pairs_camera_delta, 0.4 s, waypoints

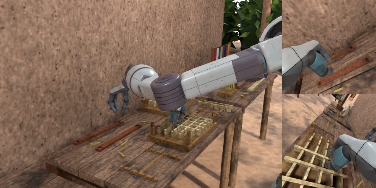R 209 170 1752, 2 95 31, -66 24 -71, 10, tips 21 36 153, 24 79 155, 8 54 92. L -119 84 1686, -1 95 30, 84 17 -52, 22, tips 21 -37 153, 30 -79 155, 6 -79 154. Base. Camera 754, 0 -95 -30

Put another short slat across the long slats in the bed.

R: position x=+17 y=-35 z=+15 grip=+1 thumb thumb_x=+0 thumb_y=+0 thumb_z=+0 index index_x=-1 index_y=-1 index_z=+0 middle middle_x=+1 middle_y=+0 middle_z=-1 | L: position x=+0 y=+0 z=+0 grip=+1 thumb thumb_x=+0 thumb_y=+0 thumb_z=+0 index index_x=+0 index_y=+0 index_z=+0 middle middle_x=+0 middle_y=+0 middle_z=+0 | base forward=+0 left=+0 turn_left=+0.0
